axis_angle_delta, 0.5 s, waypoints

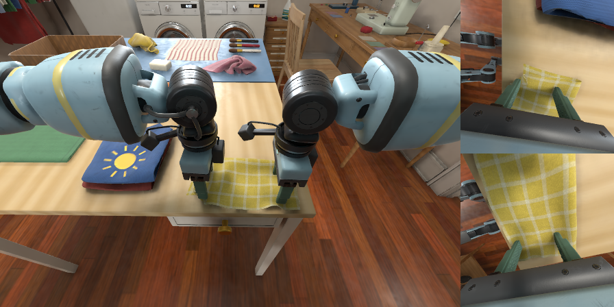R 462 -107 814, -2 0 -100, 100 -5 -2, 66. L 470 61 815, -3 0 -100, 100 -6 -3, 66. Base. Camera 232 1 1172, 67 1 -74, 2 -100 0

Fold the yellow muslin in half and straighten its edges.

right position: -0.9 0.0 -0.2; rotation: 0.10 0.97 -0.24 0.5; gripper: 7.9
left position: -0.9 0.1 -0.2; rotation: 0.78 0.46 0.43 0.3; gripper: 7.9
base: 0.0 0.0 0.0
